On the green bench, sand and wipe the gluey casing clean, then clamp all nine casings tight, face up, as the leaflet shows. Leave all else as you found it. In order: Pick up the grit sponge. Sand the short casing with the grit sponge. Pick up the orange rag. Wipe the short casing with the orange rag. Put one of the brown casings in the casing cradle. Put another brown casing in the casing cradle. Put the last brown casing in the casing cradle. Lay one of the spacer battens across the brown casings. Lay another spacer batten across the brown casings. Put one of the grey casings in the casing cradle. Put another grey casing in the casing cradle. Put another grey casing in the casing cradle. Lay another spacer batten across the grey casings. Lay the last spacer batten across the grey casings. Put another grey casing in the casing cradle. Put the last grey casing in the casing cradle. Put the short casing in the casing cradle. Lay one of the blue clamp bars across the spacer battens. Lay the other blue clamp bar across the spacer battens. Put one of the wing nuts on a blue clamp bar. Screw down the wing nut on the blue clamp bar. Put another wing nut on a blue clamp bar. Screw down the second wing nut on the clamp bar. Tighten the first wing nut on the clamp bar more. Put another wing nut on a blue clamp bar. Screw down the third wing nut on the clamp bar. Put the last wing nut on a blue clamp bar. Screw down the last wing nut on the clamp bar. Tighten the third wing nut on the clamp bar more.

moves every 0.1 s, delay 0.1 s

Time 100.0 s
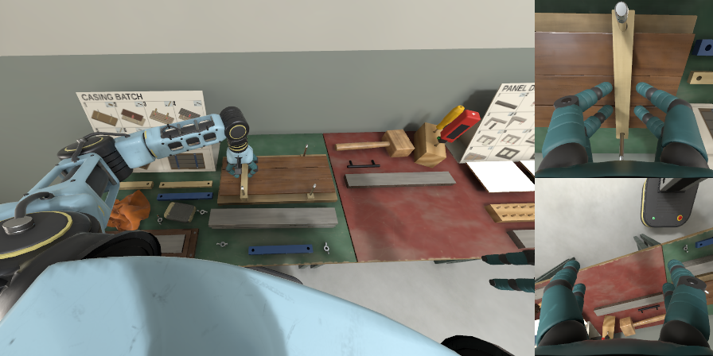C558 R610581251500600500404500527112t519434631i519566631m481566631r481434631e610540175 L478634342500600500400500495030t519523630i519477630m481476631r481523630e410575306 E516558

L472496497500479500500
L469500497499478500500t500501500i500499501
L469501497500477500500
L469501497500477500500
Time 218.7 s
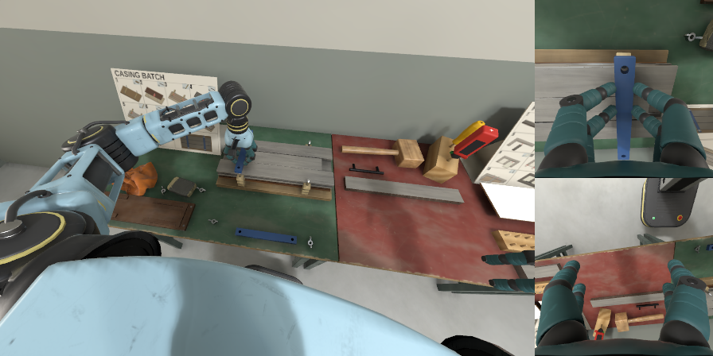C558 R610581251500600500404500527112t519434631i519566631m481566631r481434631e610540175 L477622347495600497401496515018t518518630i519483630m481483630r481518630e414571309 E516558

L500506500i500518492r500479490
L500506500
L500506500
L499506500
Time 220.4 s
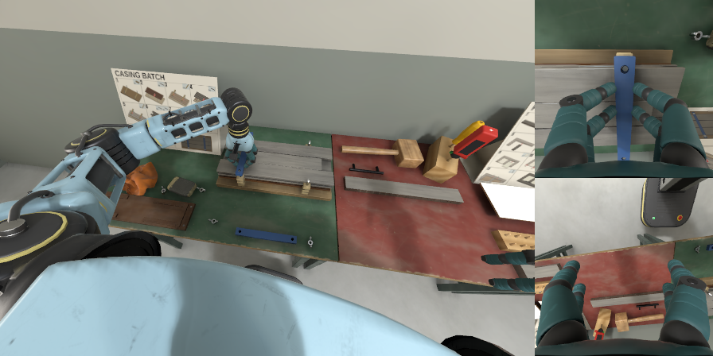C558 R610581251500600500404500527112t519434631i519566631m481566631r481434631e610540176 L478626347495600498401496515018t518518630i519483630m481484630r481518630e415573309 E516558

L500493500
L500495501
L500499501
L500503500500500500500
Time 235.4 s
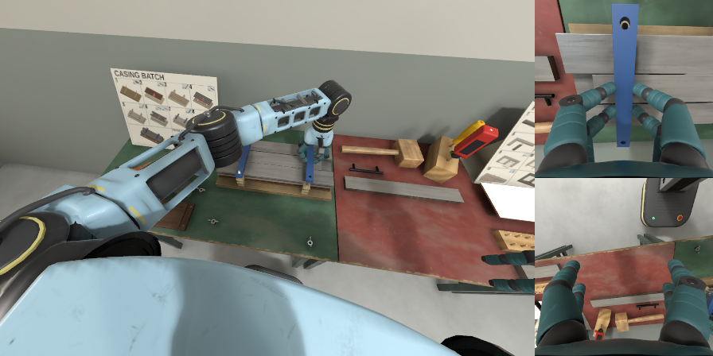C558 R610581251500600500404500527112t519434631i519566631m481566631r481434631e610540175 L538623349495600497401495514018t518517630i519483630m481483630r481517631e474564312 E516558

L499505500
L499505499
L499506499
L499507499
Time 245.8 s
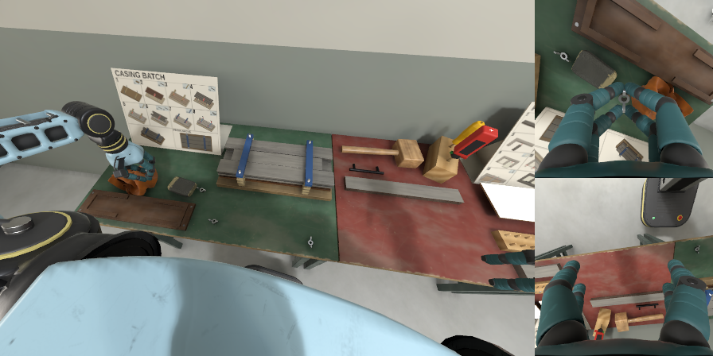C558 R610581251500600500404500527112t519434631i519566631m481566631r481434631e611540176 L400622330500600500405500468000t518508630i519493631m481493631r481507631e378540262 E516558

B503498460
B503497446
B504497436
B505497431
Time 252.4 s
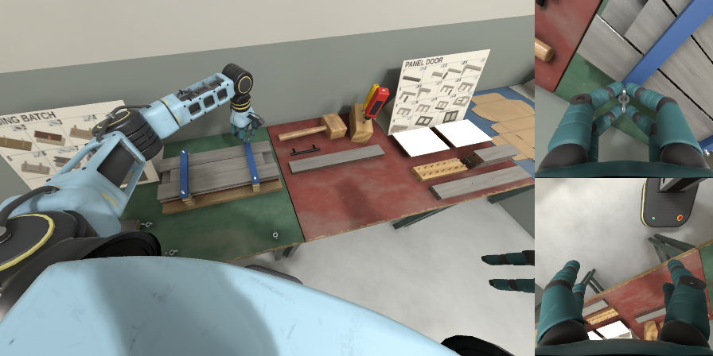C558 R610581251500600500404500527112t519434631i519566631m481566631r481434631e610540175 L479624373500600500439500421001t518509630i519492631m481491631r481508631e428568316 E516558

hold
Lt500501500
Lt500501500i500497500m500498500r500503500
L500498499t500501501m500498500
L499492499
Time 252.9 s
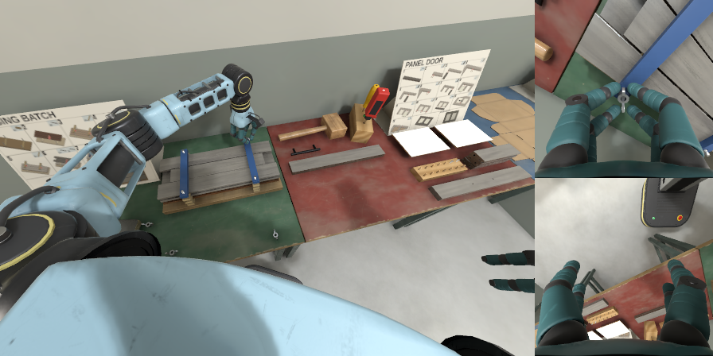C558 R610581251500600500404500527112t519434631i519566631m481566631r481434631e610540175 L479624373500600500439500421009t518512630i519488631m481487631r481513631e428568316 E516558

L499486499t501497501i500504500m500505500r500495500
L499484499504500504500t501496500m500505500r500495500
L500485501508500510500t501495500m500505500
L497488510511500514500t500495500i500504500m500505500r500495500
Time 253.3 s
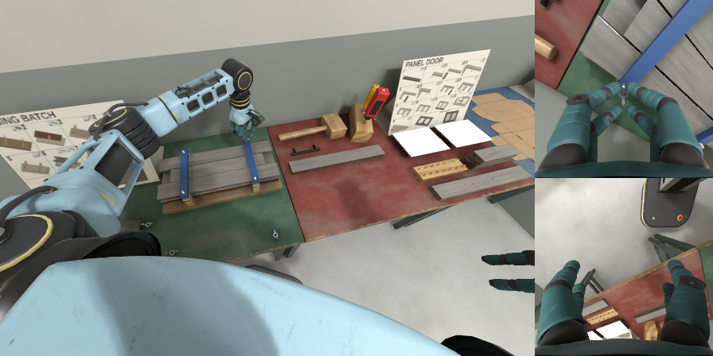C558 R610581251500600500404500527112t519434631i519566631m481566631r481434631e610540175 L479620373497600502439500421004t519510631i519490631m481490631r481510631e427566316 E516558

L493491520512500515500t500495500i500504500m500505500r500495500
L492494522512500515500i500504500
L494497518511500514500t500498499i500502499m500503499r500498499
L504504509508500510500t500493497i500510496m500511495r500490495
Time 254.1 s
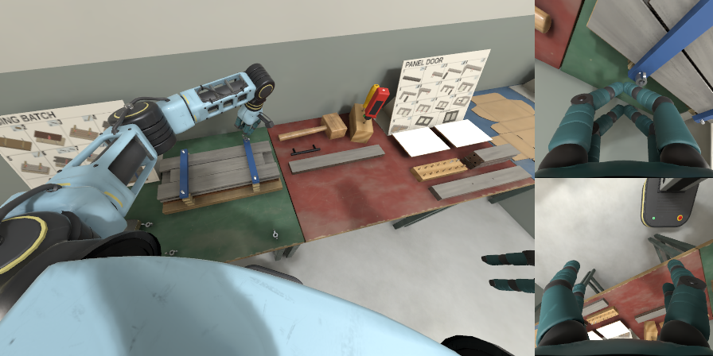C558 R610581251500600500404500527112t519434631i519566631m481566631r481434631e610540175 L480620379473594520439500421000t519505631i519493631m481494631r481507631e437564318 E516558

L490501472m500505498r500495498
L480500475t500496498i500508496m500508496r500492496
L474500482t500498499i500505498m500505498r500495498
L472501493t500499499
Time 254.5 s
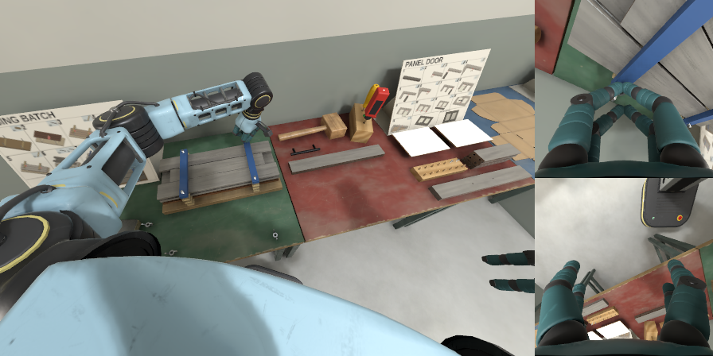C558 R610581251500600500404500527112t519434631i519566631m481566631r481434631e610540175 L477621371473594521439500421000t519504630i519492631m481494631r481506631e429565317 E516558

L474501505i500504498r500496498
L482500516t500495497i500510495m500509495r500491495
L491500525t500493497i500511495m500511494r500489495
L504500528t500492497i500511495m500512494r500488494
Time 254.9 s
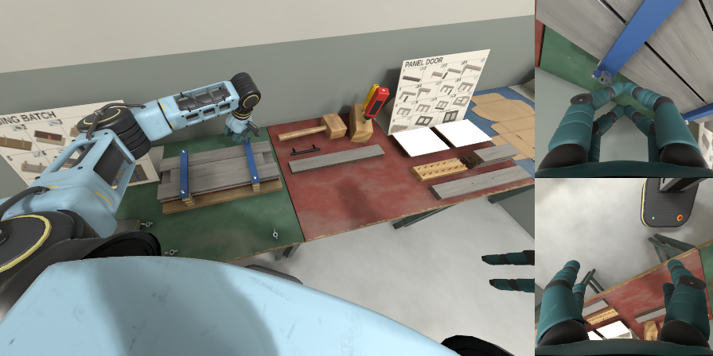C558 R610581251500600500404500527112t519434631i519566631m481566631r481434631e610540176 L470621373473594520439500421000t519505630i519494630m481495631r481506631e423565316 E516558

L514500528t500491497i500511495m500513494r500487494
L522501520t500490496i500513494m500515493r500485493
L526500511t500489495i500515493m500516492r500484492
L524499497t500494496i500509495m500512493r500488494
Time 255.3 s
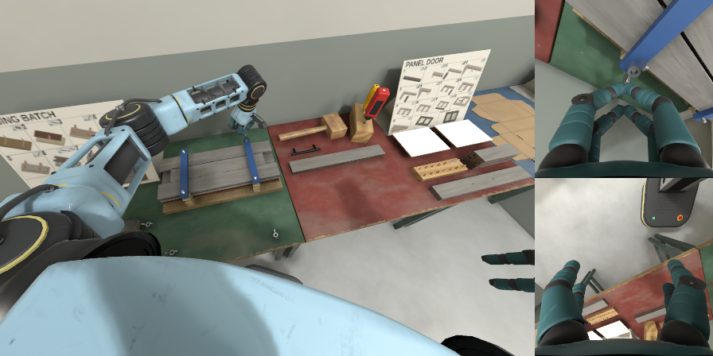C558 R610581251500600500404500527112t519434631i519566631m481566631r481434631e610540175 L475621381473594520439499421000t519504630i519496630m481495631r481506631e433565318 E516558

L520498486t500490494i500514492m500518490r500482491
L510499476t500488494i500516491m500519489r500481490
L500500471t500487494i500518490m500520489r500480489e482501497
L488501470t500486493i500520489m500522488r500478488
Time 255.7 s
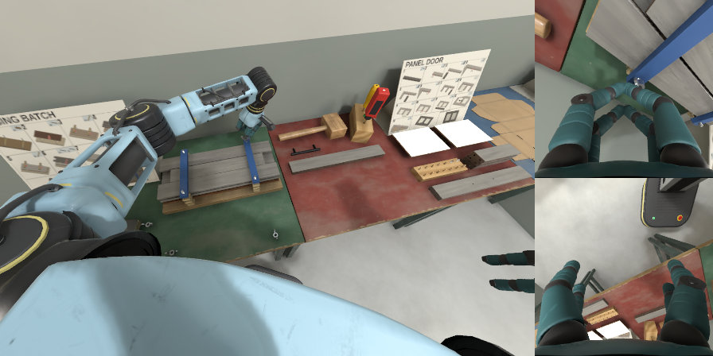C558 R610581251500600500404500527112t519434631i519566631m481566631r481434631e610540175 L481621377473594521439500421000t518504630i519494630m481495631r481506631e436565318 E516558

L479501474m500522487
L472501484
L470501495t500493496i500512494m500513493r500487493
L476500508t500499499i500503498m500504498r500497498
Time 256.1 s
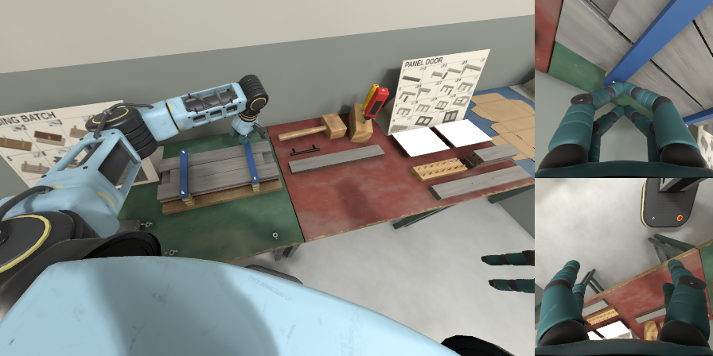C558 R610581251500600500404499527112t519434631i519566631m481566631r481434631e610540175 L475621370474594521439501421000t518504630i519494630m481495631r481505631e426566316 E516558

L484500518t500496498i500508497m500509496r500492496
L495500526t500493497i500509496m500511495r500490495
L506500529i500510495m500512494r500488494
L517501525t500491496i500511495m500513493r500486494
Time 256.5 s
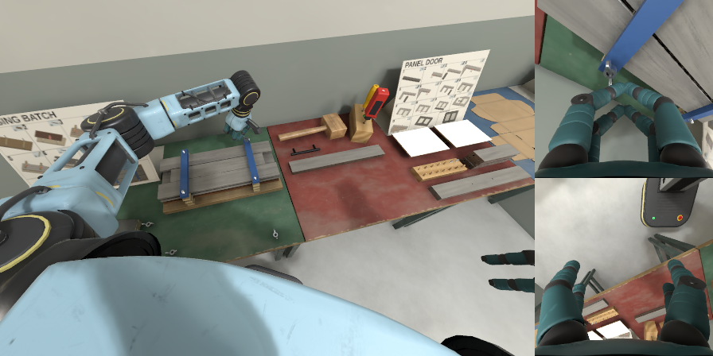C558 R610581251500600500404500527112t519434631i519566631m481566631r481434631e610540176 L470621376473594520439500421000t518506631i519495630m481495631r481506631e425565316 E516558

L524501518t500489495i500513494m500515492r500485493
L526500506t500488495i500514493m500516492r500484492
L525499494i500513493m500517491r500483491
L517499482t500488494i500515492m500519490r500482490
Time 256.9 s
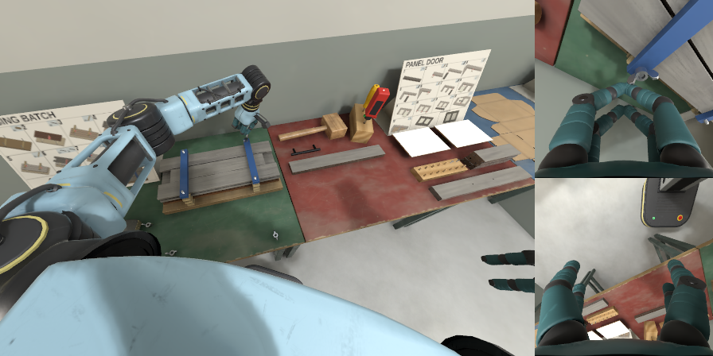C558 R610581251500600500404500527112t519434631i519566631m481566631r481434631e610540175 L478622382473594520439499421000t518505631i519496630m481495631r481506631e436565318 E516558

L508499475t501487493i500516491m500520489r500480489
L496500471t501486493i500518490m500521488r500479489
L485501470t501486493i500520489m500522488r500478488e471501495
L477502476t500486492m500522487
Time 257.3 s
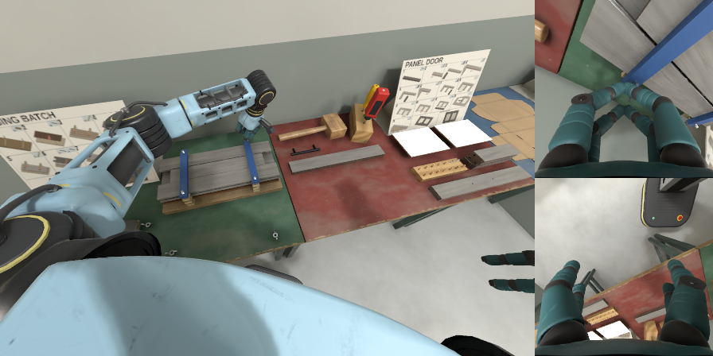C558 R610581251500600500404500527112t519434631i519566631m481566631r481434631e610540175 L480621374473594521439500421000t518504631i519494630m481495631r481505631e434566318 E516558

L471501485r500478487
L472500499t500492496i500512494m500514493r500487493
L477500510t500495498i500507497m500508496r500492496
L488500521t500494497i500509496m500510495r500490495
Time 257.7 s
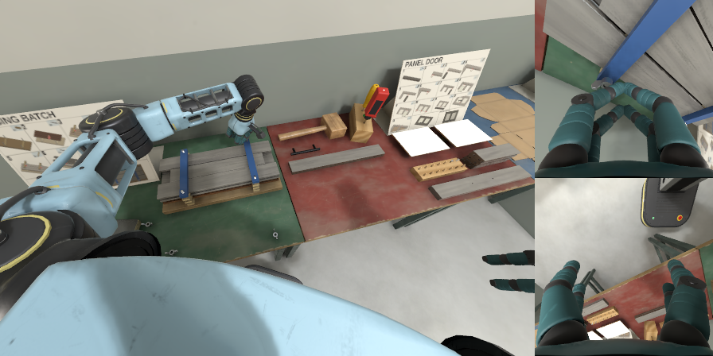C558 R610581251500600500404500527112t519434631i519566631m481566631r481434631e610540176 L472621371473594521439500421000t518505631i519494630m481495631r481506631e424565316 E516558

L498500527t500492497i500510496m500512495r500489495
L510500527t500491496i500511495m500513494r500487494
L519501524t500490495i500511494m500514493r500486493
L525501514t500489495i500513494m500515492r500485493
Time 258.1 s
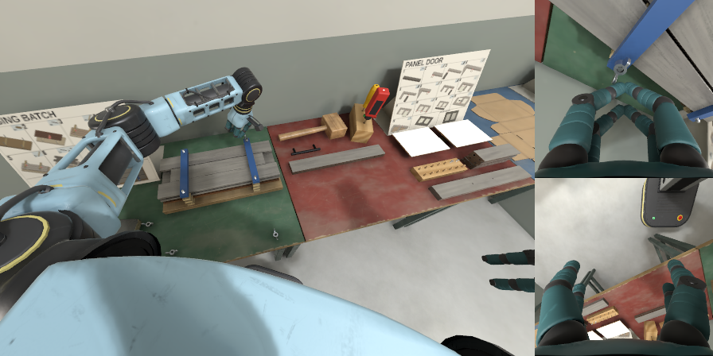C558 R610581251500600500404500527112t519434631i519566631m481566631r481434631e610540176 L472621379473594520439499421000t518506631i519495630m481495631r481506631e428565317 E516558

L526500504t500491496i500509495m500512494r500488494
L522499490t501494498i500506498m500510496r500490496
L515499480t501489495i500514493m500518491r500483491
L505500472t501487493i500517491m500520489r500480489
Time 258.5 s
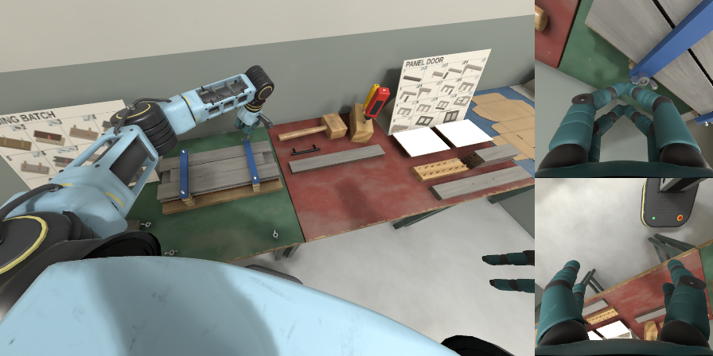C558 R610581251500600500404500527112t519434631i519566631m481566631r481434631e610540175 L480621380473594520439499421000t518505631i519495630m481495631r481506631e437565318 E516558

L494500469t501486492i500519489m500521487r500479488
L483501472t501485492i500521488m500522487r500478487e471501494
L475501478i500521488e469499493
L471501490t500489494i500517491m500518490r500482490
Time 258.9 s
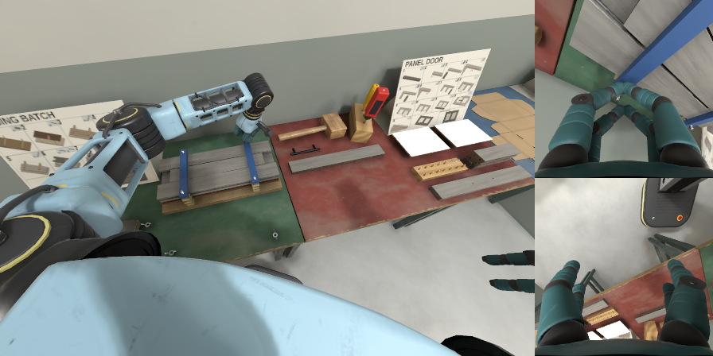C558 R610581251499600500404499527112t519434631i519566631m481566631r481434631e610540175 L478621371473594521439500421000t519504631i519494631m481495631r481506631e430566317 E516558

L472501501t500496498i500507497m500508496r500492496
L480501514t500499499i500502498m500503498r500497498
L489501522t500499499
L502500527m500503498
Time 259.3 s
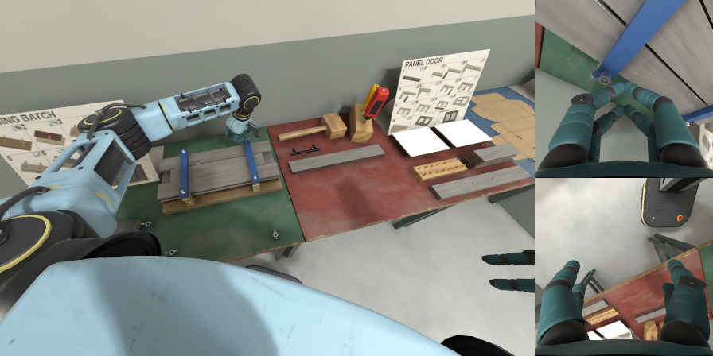C558 R610581251500600500404500527112t519434631i519566631m481566631r481434631e610540176 L470622373473594521439500421000t519506631i519494630m481494631r481507631e424566316 E516558

L512500527
L521500521i500500499
L525501512t500498499i500501500
L524500499t500498499i500501499r500497498
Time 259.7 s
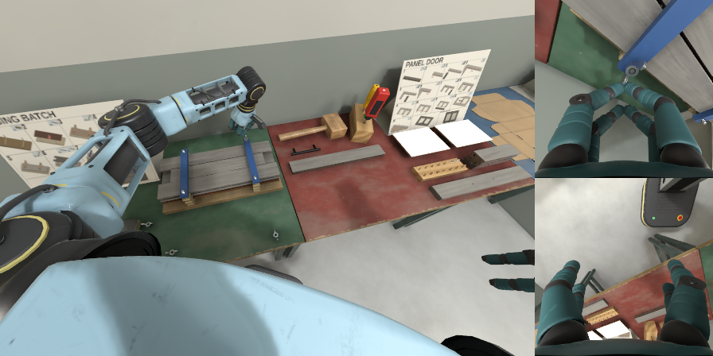C558 R610581251500600500404500527112t519434631i519566631m481566631r481434631e610540175 L475622381473594520439499421000t518507631i519493630m481494631r481507631e432565318 E516558

L519499489t500495497i500505498m500507496r500493496
L512499488t500489494i500513493m500515491r500485492
Lt501487493i500517491m500518489r500482489
Li500517490m500518489r500482489
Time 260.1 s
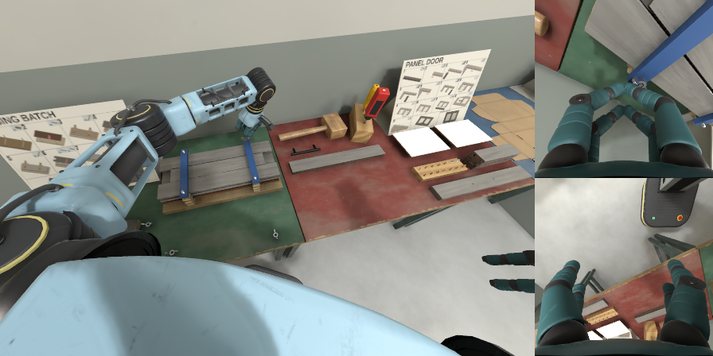C558 R610581251500600500404500527112t519434631i519566631m481566631r481434631e610540175 L481622379473594521439500421000t518505629i519494629m481495630r481506630e437565318 E516558

Lt501495498i500509496m500509495r500490495
Lt500501500i500501500m500501499r500499499
Li500499500m500501499r500500499
Lm500501499
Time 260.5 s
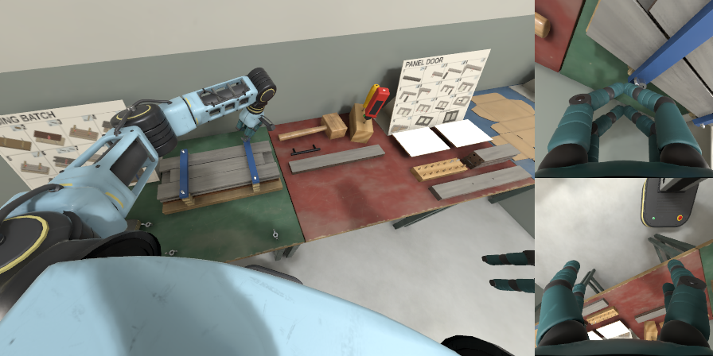C558 R610581251500600500404500527112t519434631i519566631m481566631r481434631e610540175 L481622379473594521439500421000t518506630i519493630m481494630r481507630e437565318 E516558

Lt501498499i500505497m500506497r500494497
L500496497499500498500t501499500i500504498m500504498r500495498
L500489497497500496500t501504501i500499500m500498500r500501500
L501485491495501494500t500512502i500490502m500488502r500511502
L503486482494503494500t500513501i500488502m500487501r500513502
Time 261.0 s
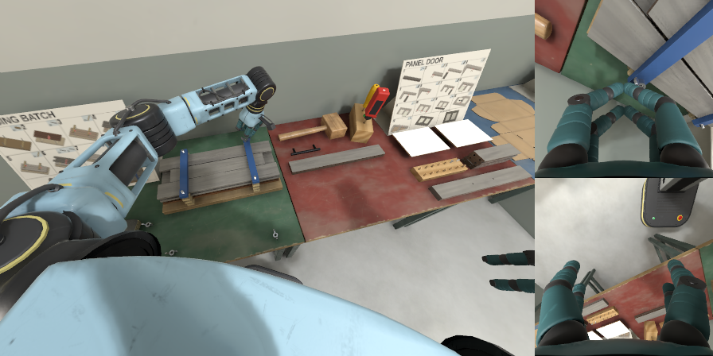C558 R610581251500600500404500527112t519434631i519566631m481566631r481434631e610540175 L481621379475595519439500421000t519507630i519493629m481494630r481507629e437565318 E516558

L507491467494506494500t500509501i500491502m500490501r500510502e482500497
L512496453494509495500t500503500m500496500r500504500e479502495
L514498442493510495500t500499500i500499500
L516500436492511495500i500501500m500501500r500499500
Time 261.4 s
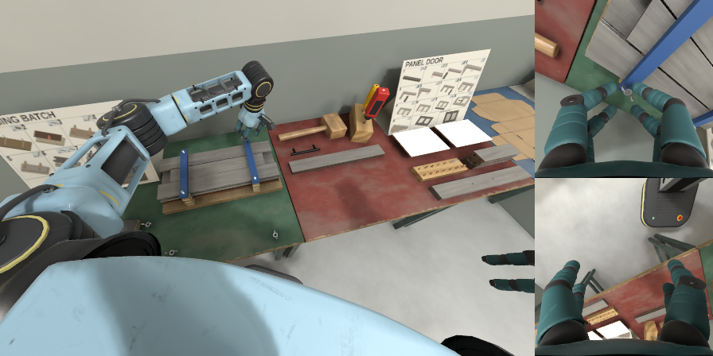C558 R610581251500600500404500527112t519434631i519566631m481566631r481434631e610540175 L484617370483597515434499425020t519518631i519482631m481482631r481518631e431565317 E516558

L517500434492512495500
L517500434492512495500t500499500r500498500
L517500434493512495500t500499500i500501500m500501500
L516501434493512495500i500501500m500501500
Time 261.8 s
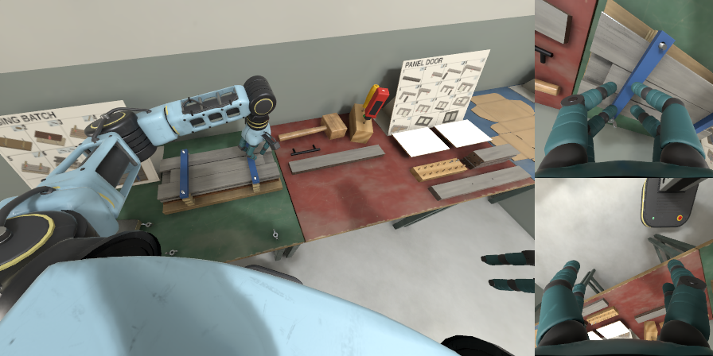C558 R610581251500600500404500527112t519434631i519566631m481566631r481434631e610540175 L490617348490599509424498435018t519517631i519483631m481483631r481517631e425568315 E516558

L516504434493512495500t500499500m500501500r500499500e497508496
L516507434494512495500i500501500m500501500
L516512435495512496500t500499500i500501500m500501500r500499500
L516517435496513497500
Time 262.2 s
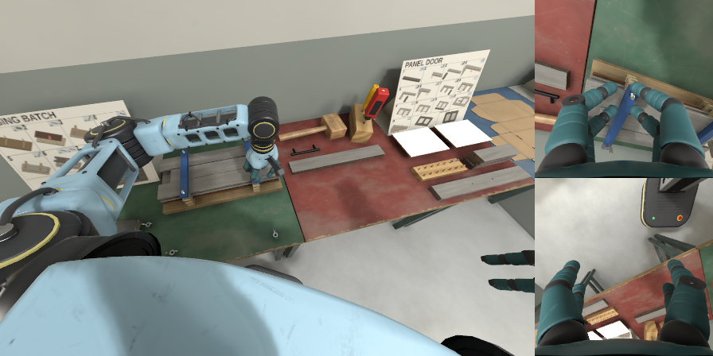C558 R610581251500600500404500527112t519434631i519566631m481566631r481434631e610540176 L496618326497600504416499446016t519516631i519484631m481484631r481516631e423571313 E516558

L516522437497513498500
L516526438498513499500
L515529442498512499500
L514531445499511499500
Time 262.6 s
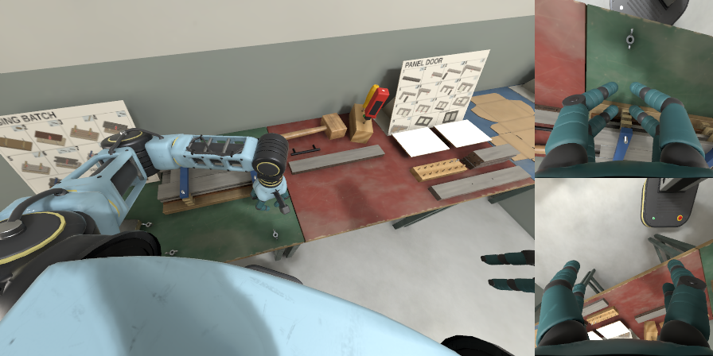C558 R610581251500600500404500527112t519434631i519566631m481566631r481434631e610540176 L502625304499600501408500460014t519515631i519485631m481484631r481515631e427577312 E516558

L511531457499509499500
L507529471
L502522486
L500513495
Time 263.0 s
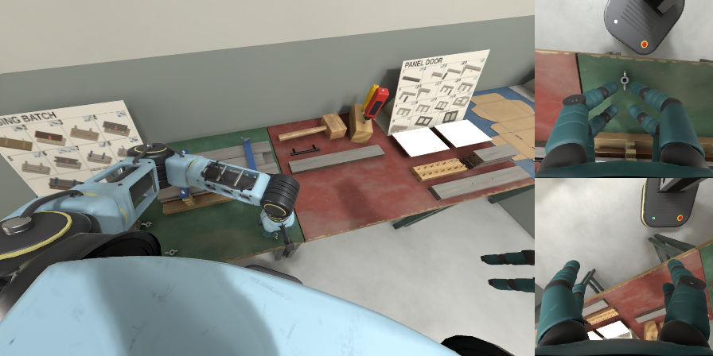C558 R610581251500600500404500527112t519434631i519566631m481566631r481434631e610540176 L507636289500600500404500471014t519515631i519485631m481484631r481515631e434585310 E516558

L499505499500501500500
hold
L499499499
hold
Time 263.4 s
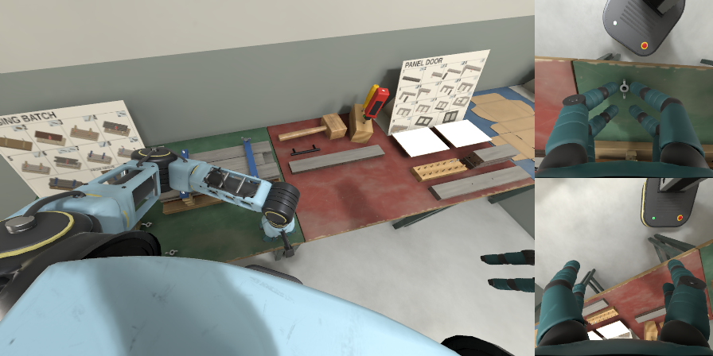C558 R610581251500600500404500527112t519434631i519566631m481566631r481434631e610540176 L507640287500600500404500472014t519515631i519485631m481484631r481515631e434586309 E516558

hold
hold
L498507501
L498514502500499499500
L497519502
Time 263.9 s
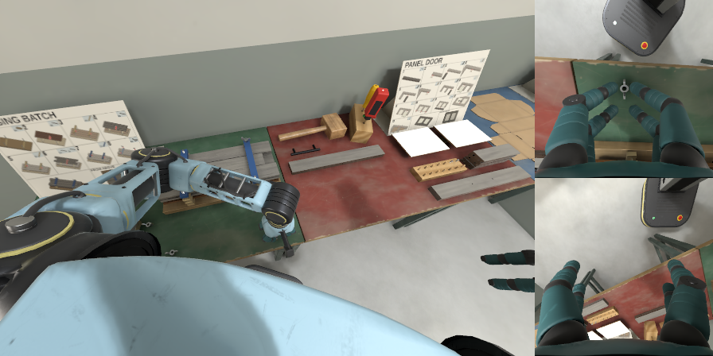C558 R610581251500600500404500527112t519434631i519566631m481566631r481434631e610540176 L507641287500600500404500472014t519515631i519485631m481484631r481515631e434586309 E516558

L498519501
L498518500e499502499
L499516500
L499511500
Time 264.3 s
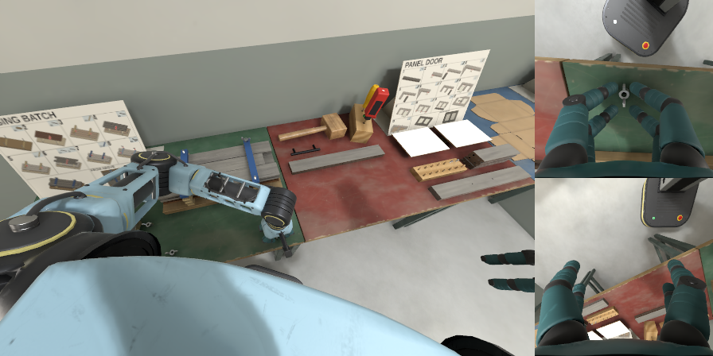C558 R610581251500600500404500527112t519434631i519566631m481566631r481434631e610540176 L507647288500600500404500471014t519515631i519485631m481484631r481515631e433588308 E516558

hold
hold
Lt500495500i500505500m500504500r500496500
hold
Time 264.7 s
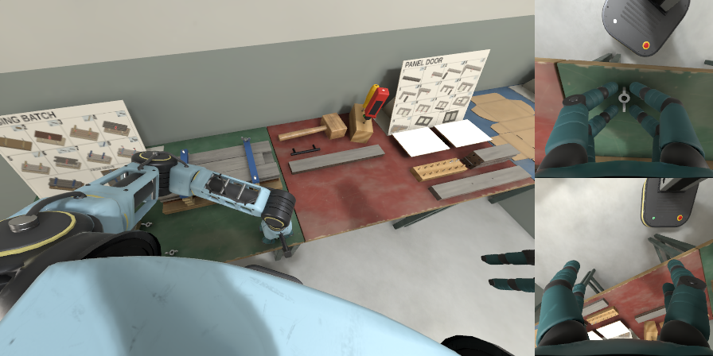C558 R610581251500600500404500527112t519434631i519566631m481566631r481434631e610540176 L507649288500600500404500471014t519515631i519485631m481485631r481515631e433588307 E516558

Li500505500m500504500r500496500
Lt500495500i500505500m500504500r500496500
Lt500495500i500505500m500504500r500496500
Lt500495500i500505500m500504500r500496500
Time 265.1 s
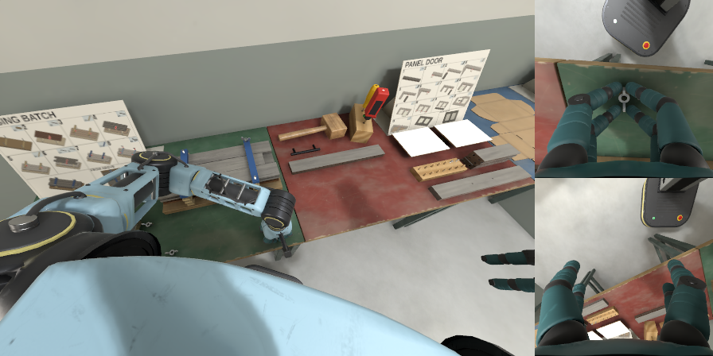C558 R610581251500600500404500527112t519434631i519566631m481566631r481434631e610540176 L507649288500600500404500471002t519509631i519491631m481489631r481510631e433588307 E516558

Lt500501500i500500499m500504500r500495500
Lt500499499i500502499m500501500r500499500
Lt500494497i500509496m500506497r500494497
Lt500490496i500514494m500512494r500489494
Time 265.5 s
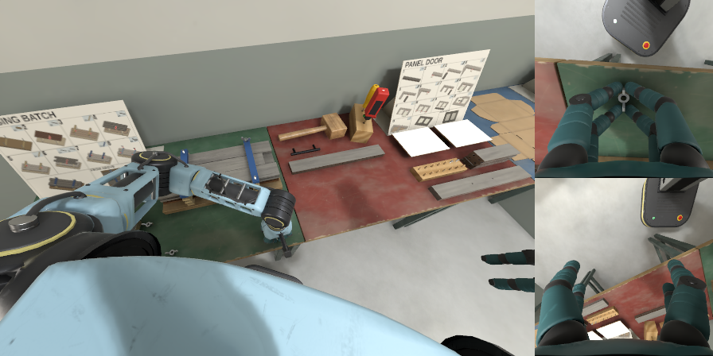C558 R610581251500600500404500527112t519434631i519566631m481566631r481434631e610540176 L507649288500600500404500471001t519508631i519491631m481491631r481509632e433588307 E516558

Lt500488495i500518492m500516492r500484492
Lm500515493r500485493
Lr500486493
hold
hold
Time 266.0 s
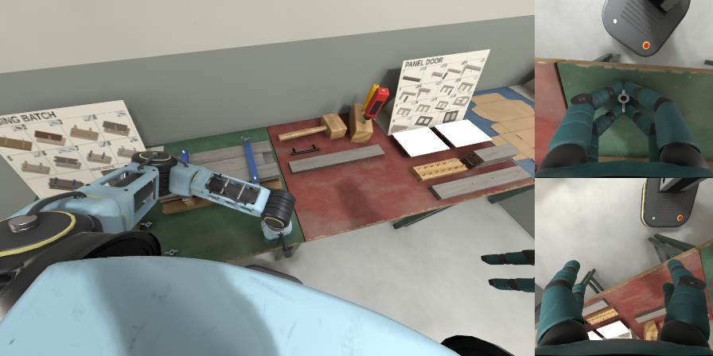C558 R610581251500600500404500527112t519434631i519566631m481566631r481434631e610540176 L507649288500600500404500471000t519507631i519492631m481493630r481507630e433588307 E516558

L498489500
L497477503500499500500
L492466514500495500500
L486463527500491501500
L480462539500488501500
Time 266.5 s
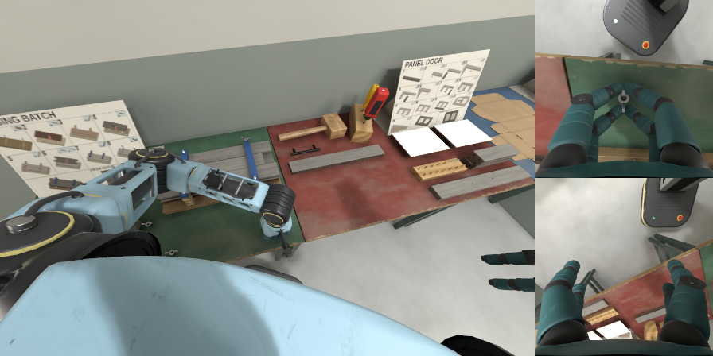C558 R610581251500600500404500527112t519434631i519566631m481566631r481434631e610540176 L506643290501600500405501469000t519507631i519492631m481493630r481507630e432586309 E516558

L476462546500485500500
L474463550500484500500
L474464551500483500500
L475466549500485501500
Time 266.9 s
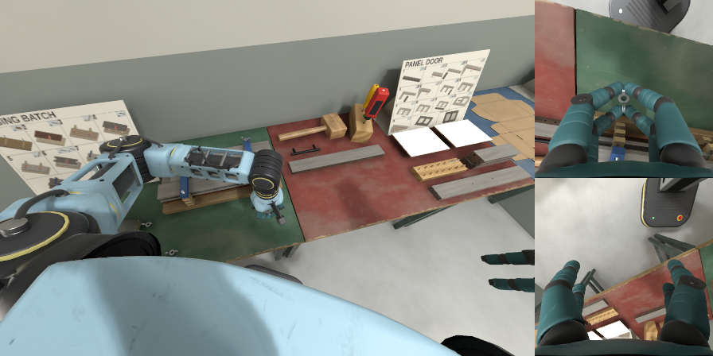C558 R610581251500600500404500527112t519434631i519566631m481566631r481434631e610540176 L499630304501600500411500454000t519507631i519492631m481493630r481507630e422578310 E516558

L477471545500486501500
L481483537
L485495529501495500500
L490501518501498500500
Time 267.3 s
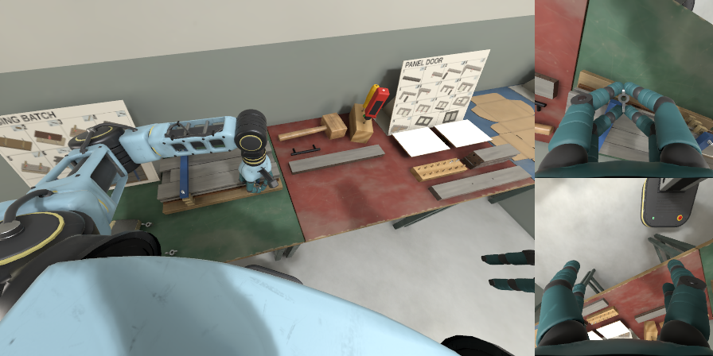C558 R610581251500600500404500527112t519434631i519566631m481566631r481434631e610540176 L491620320500600499420500440000t519507631i519492631m481493630r481507630e416572310 E516558

L494502508
hold
hold
hold
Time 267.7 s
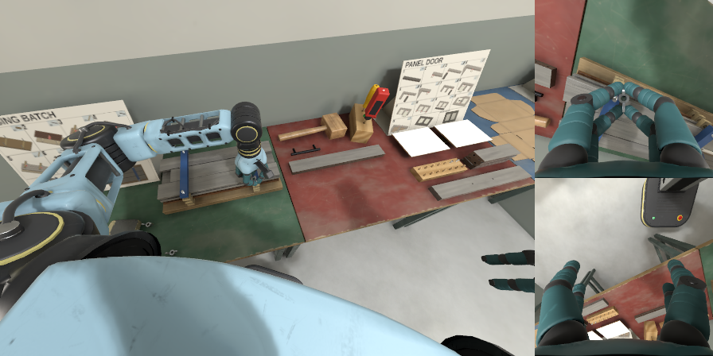C558 R610581251500600500404500527112t519434631i519566631m481566631r481434631e610540176 L489620325500600500421500439000t519507631i519492631m481493630r481507630e414571310 E516558

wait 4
L500500506
L501501512
L501502515
L500503513
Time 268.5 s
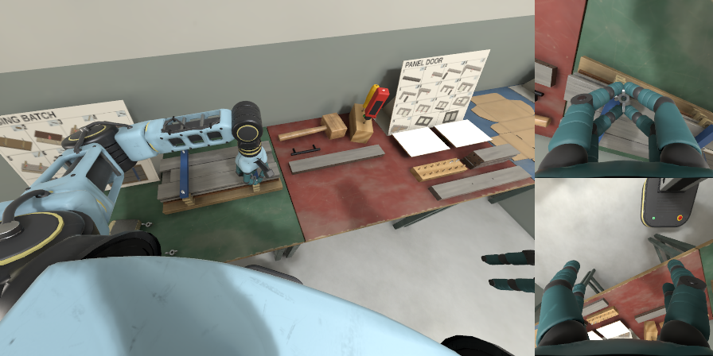C558 R610581251500600500404500527112t519434631i519566631m481566631r481434631e610540176 L489620327500600500421500439000t519507631i519492631m481493630r481507630e415571310 E516558

L500505508
L500506504
L499507500
L499506499
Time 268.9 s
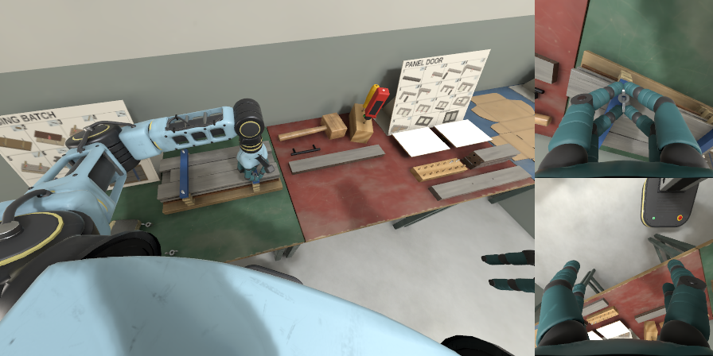C558 R610581251500600500404500527112t519434631i519566631m481566631r481434631e610540175 L489622330500600500421500439000t519507631i519492631m481493630r481507630e416571310 E516558

L499504499
hold
hold
Lt500492497i500513494m500511495r500489495
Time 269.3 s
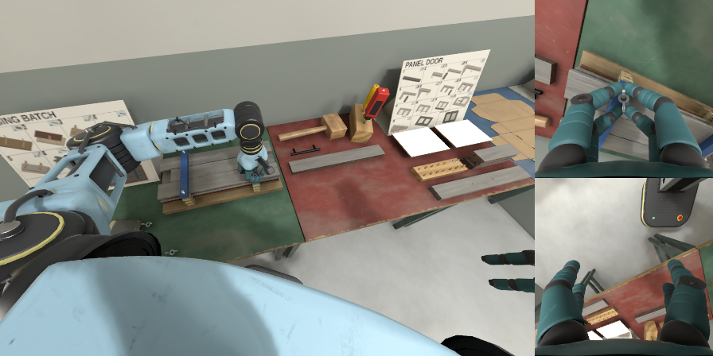C558 R610581251500600500404500527112t519434631i519566631m481566631r481434631e610540176 L489624330500600500421500439000t519507631i519492631m481493631r481507631e416572310 E516558

Lt500497499i500504498m500504498r500496498
Lt500501500i500499500m500499500r500501500
Lt500503500i500497500m500497500r500503500
Lt500505500i500495500m500495500r500505500
Lt500506500i500494500m500494500r500506500
Li500496500m500496500r500504500
Lt500502500
